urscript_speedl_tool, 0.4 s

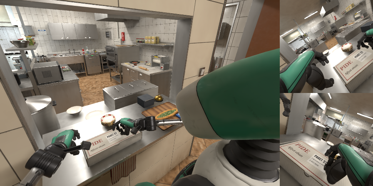R -126 520 566, -52 85 5, -67 -44 59, 9, tips 21 44 80, 21 83 126, 5 53 108, -10 40 67, -23 39 60. L -280 439 407, -1 89 45, 35 43 -83, 50, tips 15 -14 124, 24 -79 125, 6 -80 125, -10 -40 66, -21 -39 60. Base. Camera 606, 0 42 91, 100 0 0

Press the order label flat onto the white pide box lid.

speedl(in_tool([0.008, 0.002, 0.005, 0.03, 0.02, -0.01]), a=5) # right
rq_move(224) # right
set_thumb([0.000, 0.000, 0.000]) # right
set_index([0.000, 0.003, -0.002]) # right
set_middle([0.000, 0.003, 0.008]) # right
set_ring([0.000, 0.000, 0.000]) # right
set_little([0.000, 0.000, 0.000]) # right
speedl(in_tool([0.000, 0.000, 0.000, 0.00, 0.00, 0.00]), a=5) # left
rq_move(121) # left
set_thumb([0.000, 0.000, 0.000]) # left
set_index([0.000, 0.000, 0.000]) # left
set_middle([0.000, 0.000, 0.000]) # left
set_ring([0.000, 0.000, 0.000]) # left
set_little([0.000, 0.000, 0.000]) # left
set_base([0.000, 0.000, 0.000])
